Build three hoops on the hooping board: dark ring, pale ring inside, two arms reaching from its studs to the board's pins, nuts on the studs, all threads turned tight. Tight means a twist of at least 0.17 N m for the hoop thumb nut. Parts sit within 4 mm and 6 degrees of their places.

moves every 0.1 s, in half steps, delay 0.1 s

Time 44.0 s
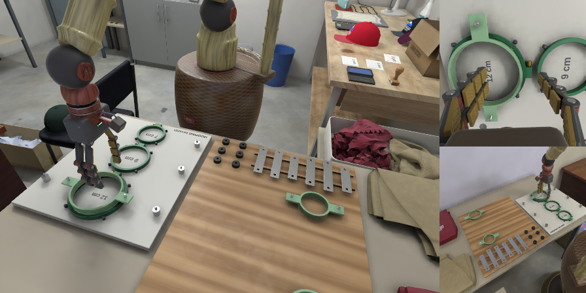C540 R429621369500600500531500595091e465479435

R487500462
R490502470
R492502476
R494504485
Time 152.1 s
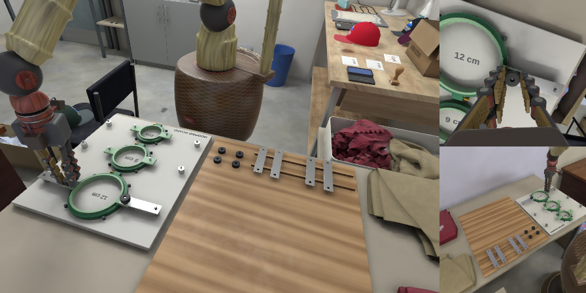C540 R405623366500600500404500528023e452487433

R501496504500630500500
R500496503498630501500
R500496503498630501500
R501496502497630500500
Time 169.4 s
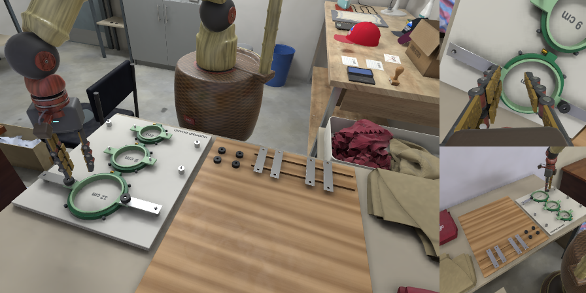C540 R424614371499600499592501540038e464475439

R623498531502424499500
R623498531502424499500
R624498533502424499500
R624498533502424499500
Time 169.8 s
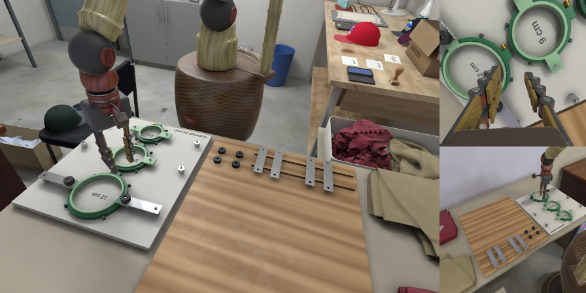C540 R445615376499600500564501576038e477468444

R624500533500424497500
R625500532500424497500
R625500532500424497500
R624500530502424499500
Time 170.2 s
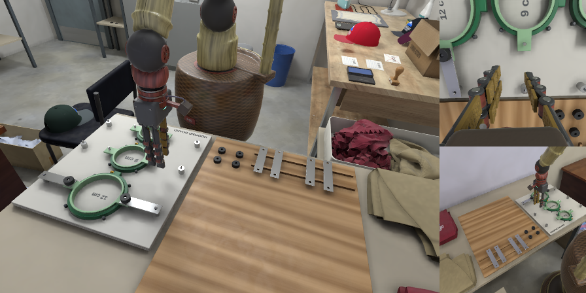C540 R474615383499600500510500599038e489464448

R624500530502426499500
R625502532500426497500
R625502532500424497500
R625502532500424497500
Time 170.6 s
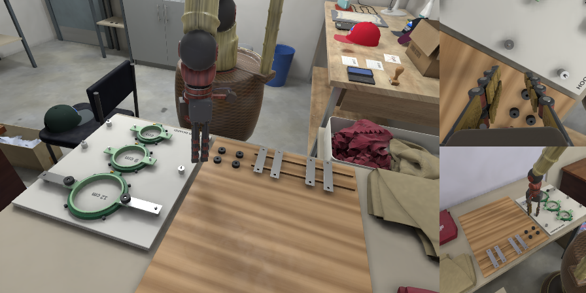C540 R495616389499600500465500594038e500462451

R624504530500424497500
R625508532500424497500
R624510530500426497500
R616512529500432497500
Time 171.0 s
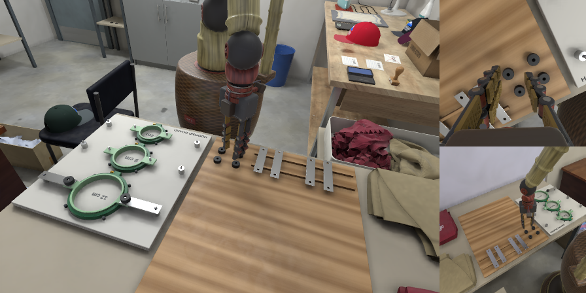C540 R520617395499600500423499563038e512461453

R601516525500440497500
R565526517500460497500
R533532508500480497500
R508522501
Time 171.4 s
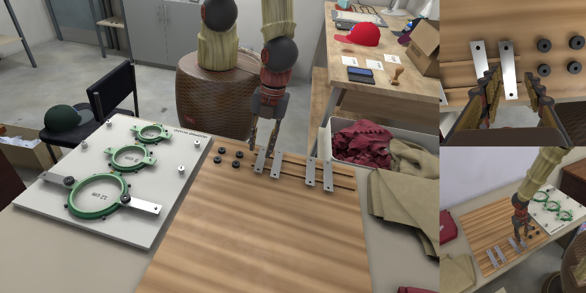C540 R537623399499600500405499531038e520464452

hold
R500496503
R501496504
hold
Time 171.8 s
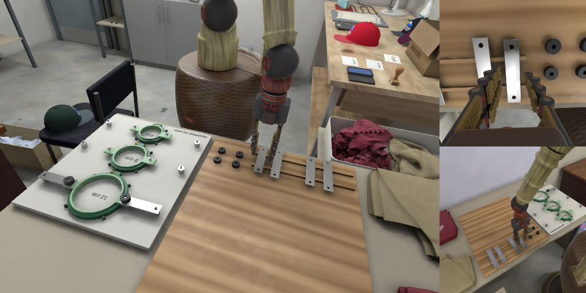C540 R538624399500600500405500531038e520465451

hold
hold
R500498500
hold
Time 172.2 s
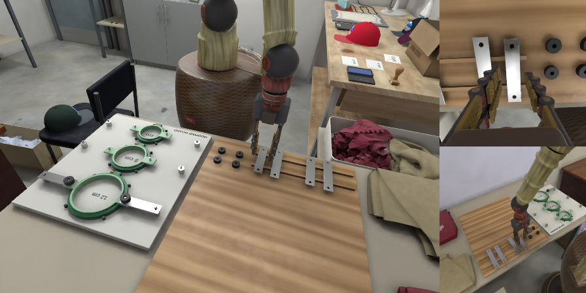C540 R538624399500600500405500531038e520465450

hold
R500496503
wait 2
R500504503
R497510502
R497516502
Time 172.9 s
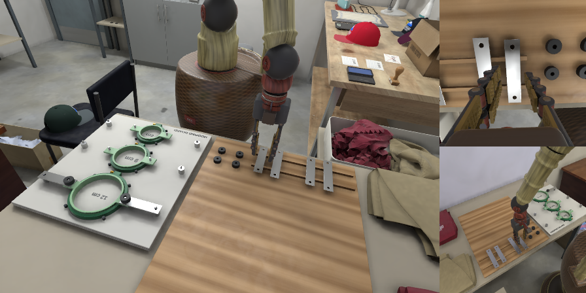C540 R538626399500600500405500531038e520466449

R498516501
R500514503
R500508503
R500502503
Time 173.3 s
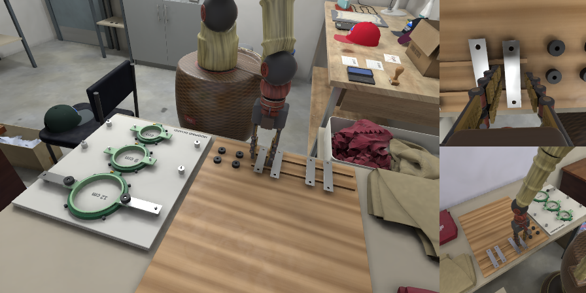C540 R537629399500600500405500531038e521468447

R500500503
hold
hold
hold
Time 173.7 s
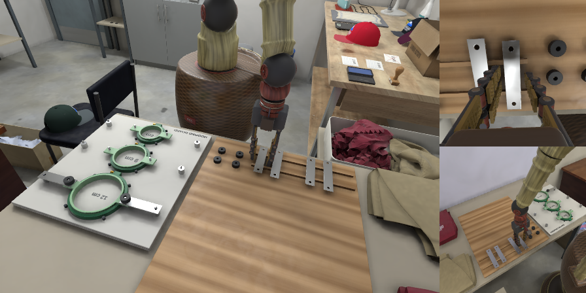C540 R537629399500600500405500531038e521468447

R501496502500498500462
hold
hold
hold
hold
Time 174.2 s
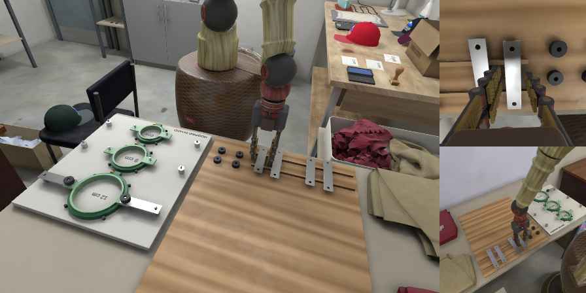C540 R538629399500600500405500530029e521468447

hold
hold
hold
hold
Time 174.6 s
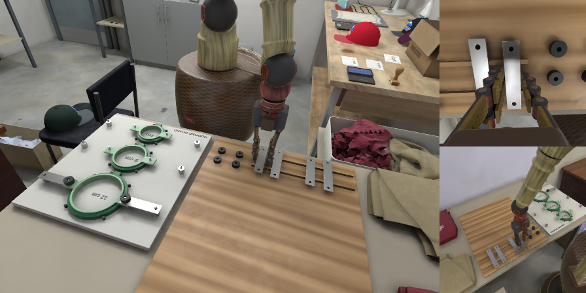C540 R538629399500600500405500530025e521468447

hold
R497486502498502501500
R492466503498506501500
R470444500500518500500
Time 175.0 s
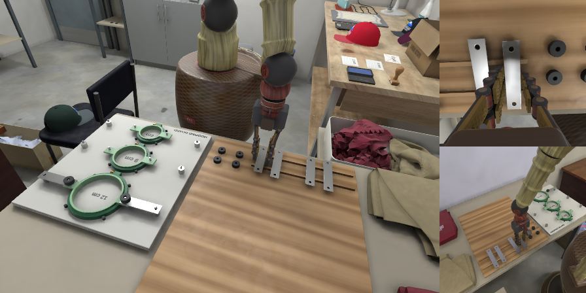C540 R537626399500600500406500533025e520467449

R435430493500538500500
R402432485500558500500
R383446482500570500500
R375464483501576502500
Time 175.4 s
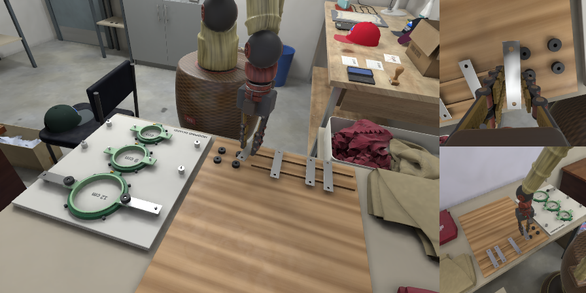C540 R517614396501600500426501567025e510460456

R373474480501578502500
R373482480500580503500
R371490484500580503500
R371498484500578503500
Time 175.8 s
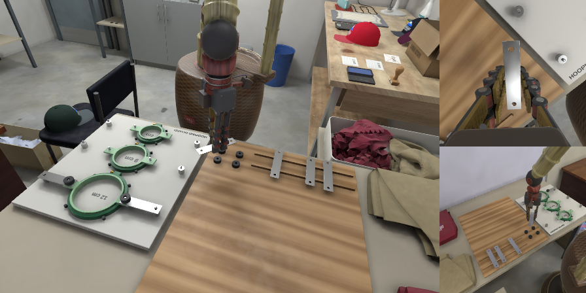C540 R492611391501600500472500596025e499459456

R371504484501578502500
R377512482500576503500
R388524483500570503500
R416534487500552503500
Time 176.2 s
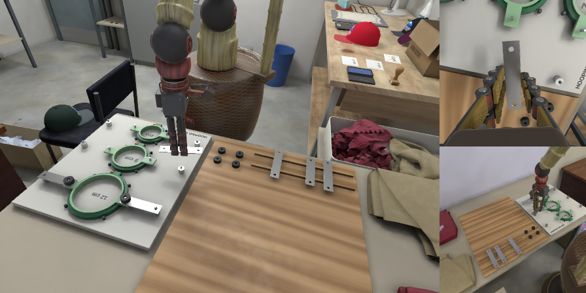C540 R469615387501600500521500598025e488463451

R452540496500528503500
R483534500500510503500
R498518504
hold
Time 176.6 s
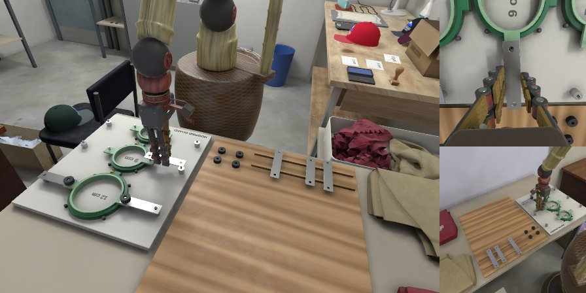C540 R465621387500600500529500596025e484467446

hold
hold
hold
hold
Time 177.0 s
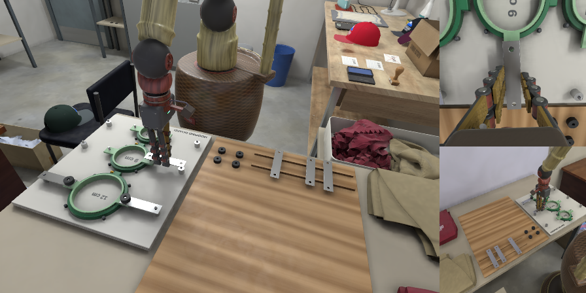C540 R465621387500600500529500596025e484467446

R500500503
R498502504500502500500
R498504504
R500504503
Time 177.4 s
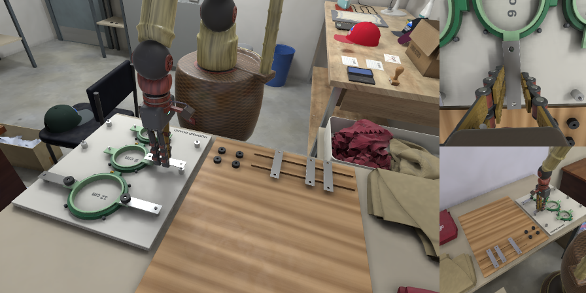C540 R465622387500600500529500596025e483467445

R501502502
R501500502
R501500502
R500504503
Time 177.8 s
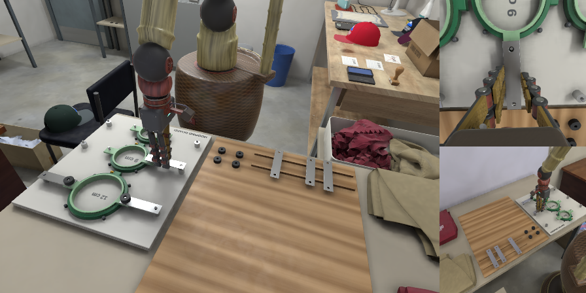C540 R465623387500600500529500596025e483468445

R500506503
R500506503
R500504503
R500502503
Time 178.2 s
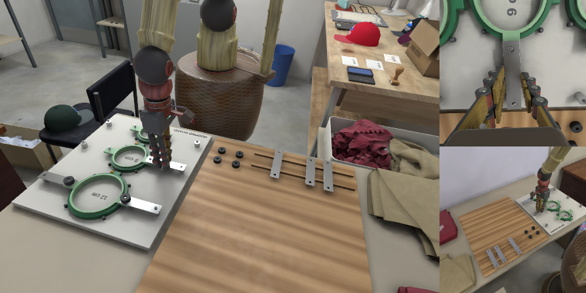C540 R465625387500600500529500596025e483469444

R500500503
hold
hold
R500498503500500500513
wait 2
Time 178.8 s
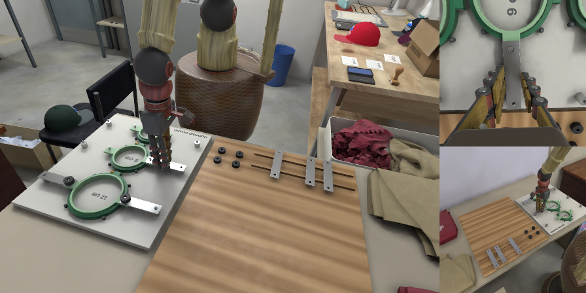C540 R465625387500600500529500596025e483469444

hold
hold
hold
R501484502
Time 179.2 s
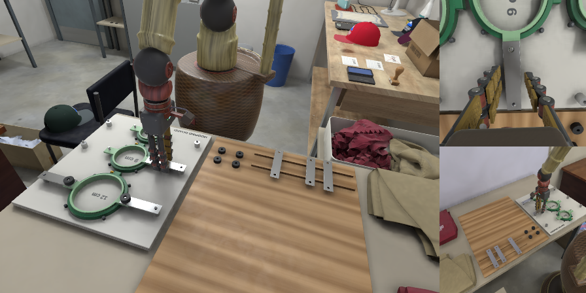C540 R465625387500600500529500596038e483469443

R502464503
R530450503498488501500
R574456502500468500500
R616468502500452500500
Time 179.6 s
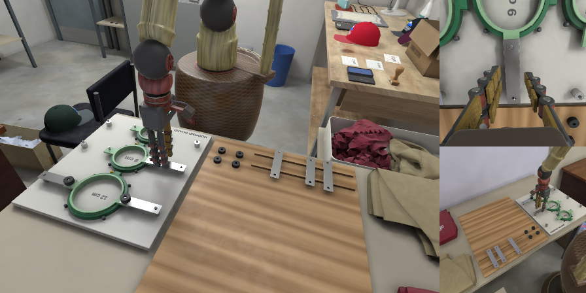C540 R469619387500600500524500597038e487465448

R634480500500446500500
R638488502500444500500
R638492502500442497500
R638494502500442497500
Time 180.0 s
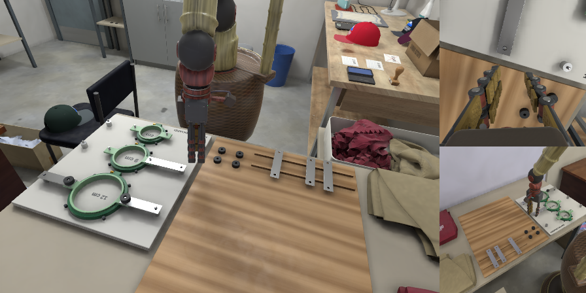C540 R495616387498600500487500599038e501462450

R640494504500444497500
R641496502500442497500
R640498501500442497500
R640502501500442497500
